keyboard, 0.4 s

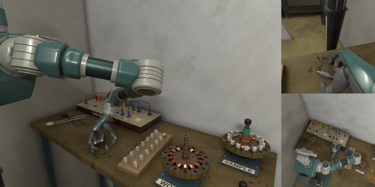R -168 423 661, 29 85 -44, -93 15 -32, 39, tips 15 8 117, 16 81 118, 6 43 74, -10 40 66, -22 39 59. Base. Camera 439, -1 28 96, 100 3 0

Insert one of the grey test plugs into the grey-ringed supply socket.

> a5 s1 z3 index -1 4 1
